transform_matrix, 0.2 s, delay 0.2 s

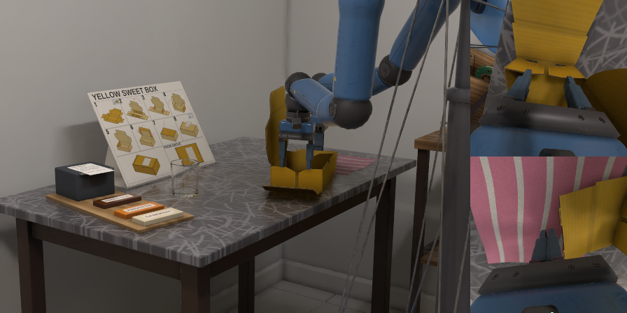R 573 -272 790, -3 5 -100, -51 86 6, 5. L 392 57 827, 2 1 -100, 88 47 2, 66. Base. Camera -893 1571 1271, 70 -69 -21, -70 -71 1
right matrix: -0.860 -0.509 -0.035 0.573 -0.510 0.859 0.049 -0.272 0.005 0.060 -0.998 0.790; gripper: 0.005
left matrix: -0.470 0.882 0.018 0.392 0.883 0.470 0.009 0.057 -0.001 0.020 -1.000 0.827; gripper: 0.066
base: 0.000 0.000 0.000

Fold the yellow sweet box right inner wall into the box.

right matrix: -0.864 -0.502 -0.027 0.575 -0.503 0.863 0.045 -0.271 0.001 0.052 -0.999 0.774; gripper: 0.007
left matrix: -0.468 0.884 0.003 0.391 0.884 0.468 0.004 0.059 0.002 0.004 -1.000 0.813; gripper: 0.068
